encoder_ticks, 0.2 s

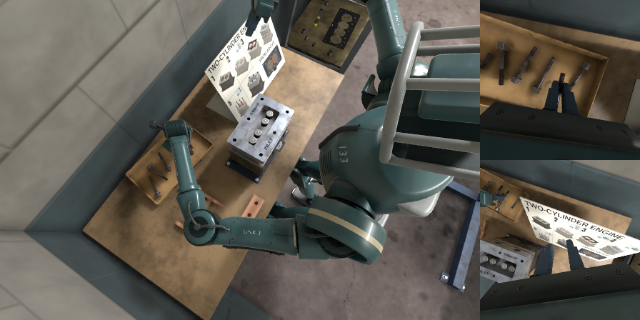R joints 115 46 -91 88 -77 88 13, 531 -210 344, 28 18 -94, 53 -85 0, 26. L joints 78 30 -84 73 -110 73 40, 616 171 74, 29 -4 -96, -8 -100 2, 8. Torso joints 355. Base. Camera 230 339 898, 17 -27 -95, -86 -52 -1
3353,2566,1017,3055,1172,3055,2196,26,2935,2394,1090,2884,797,2874,2504,8,355,0,0,2048

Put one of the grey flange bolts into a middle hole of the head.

3353,2567,1017,3055,1172,3055,2197,26,2973,2415,1106,2940,817,2930,2527,0,354,0,0,2048
